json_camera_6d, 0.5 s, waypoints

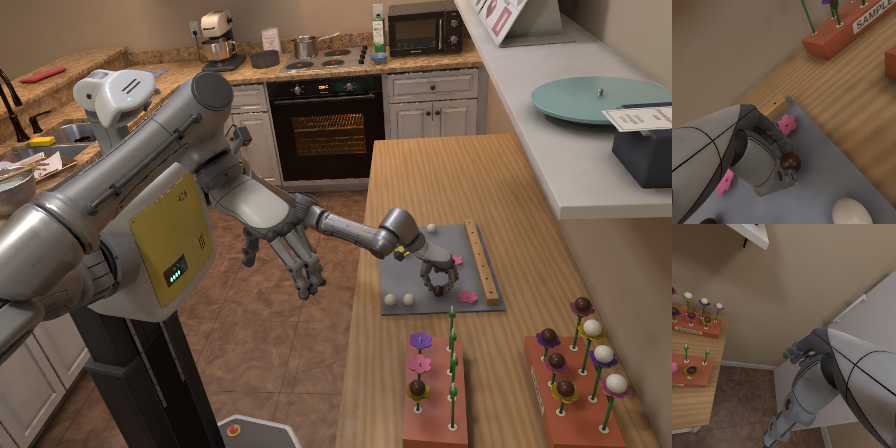R -78 64 723, 11 84 53, 80 24 -55, 104, tips 9 -10 133, 25 112 135, 7 113 135, -11 113 131. L 292 180 1430, 11 84 53, -98 2 17, 23, tips 15 -31 134, 25 -70 135, 7 -69 136, -11 -43 68. Base. Camera 1776, -11 -84 -53
{"right": {"position": [-0.078, 0.064, 0.723], "rotation": [0.586, -0.483, 0.651, 0.803, 0.239, -0.546], "gripper": 0.104, "thumb": [0.009, -0.010, 0.133], "index": [0.025, 0.112, 0.135], "middle": [0.007, 0.113, 0.135], "ring": [-0.011, 0.113, 0.131]}, "left": {"position": [0.292, 0.180, 1.430], "rotation": [-0.137, 0.542, -0.829, -0.985, 0.016, 0.173], "gripper": 0.023, "thumb": [0.015, -0.031, 0.134], "index": [0.025, -0.070, 0.135], "middle": [0.007, -0.069, 0.136], "ring": [-0.011, -0.043, 0.068]}, "base": [0.000, 0.000, 0.000]}

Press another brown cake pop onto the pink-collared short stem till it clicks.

{"right": {"position": [-0.077, 0.064, 0.723], "rotation": [0.586, -0.484, 0.650, 0.803, 0.240, -0.546], "gripper": 0.104, "thumb": [0.009, -0.010, 0.133], "index": [0.025, 0.112, 0.135], "middle": [0.007, 0.113, 0.135], "ring": [-0.011, 0.113, 0.131]}, "left": {"position": [0.292, 0.180, 1.430], "rotation": [-0.137, 0.542, -0.829, -0.985, 0.016, 0.173], "gripper": 0.007, "thumb": [0.016, -0.042, 0.131], "index": [0.024, -0.065, 0.133], "middle": [0.007, -0.062, 0.133], "ring": [-0.011, -0.045, 0.063]}, "base": [0.000, 0.000, 0.000]}
